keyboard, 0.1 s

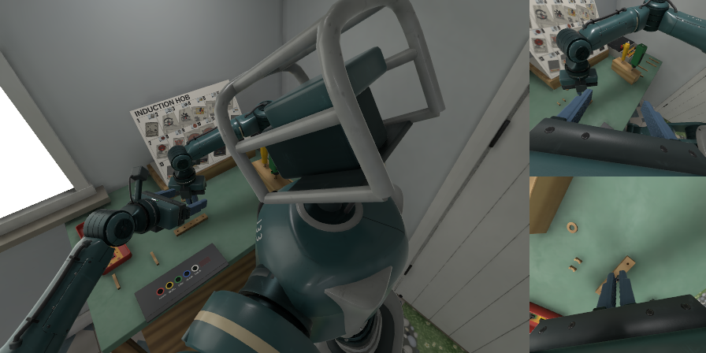R -273 675 612, -1 100 -1, 100 1 3, 8. L -211 464 443, 35 50 79, 92 0 -40, 86. Base. Camera 1488, -2 67 75, 100 3 0

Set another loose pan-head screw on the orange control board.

R> d12 r5 w20 e2 x8
